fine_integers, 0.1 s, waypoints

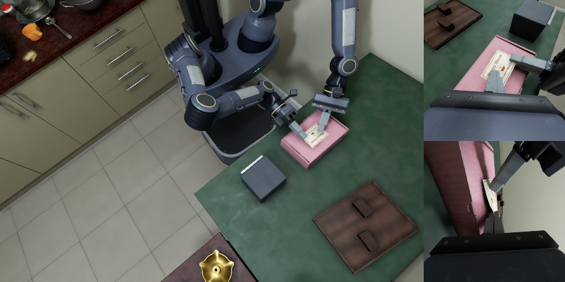R 558 -20 67, 96 8 -26, 25 2 97, 0. L 575 47 71, 40 -61 -68, -85 -52 -3, 0. Base. Camera 794 -392 931, -44 10 -89, 54 82 -18
55816,-2020,6688,13491,14653,11276,0,57473,4657,7125,22533,-12759,9955,0,0,0,0

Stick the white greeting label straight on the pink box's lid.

55832,-2017,6676,13465,14638,11288,0,57578,4673,6750,22528,-12764,9955,0,-27,42,-8
